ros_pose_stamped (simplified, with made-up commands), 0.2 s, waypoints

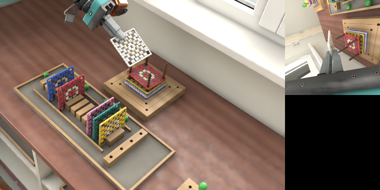R 658 -203 1012, 1 -87 -49, 8 49 -87, 5. Camera -34 -667 1593, 64 33 -70, 55 -83 11
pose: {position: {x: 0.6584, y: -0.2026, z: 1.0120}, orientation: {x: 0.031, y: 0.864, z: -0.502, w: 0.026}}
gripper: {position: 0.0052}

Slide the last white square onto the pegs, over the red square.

pose: {position: {x: 0.6795, y: -0.2232, z: 0.9853}, orientation: {x: 0.017, y: 0.808, z: -0.589, w: 0.015}}
gripper: {position: 0.0002}
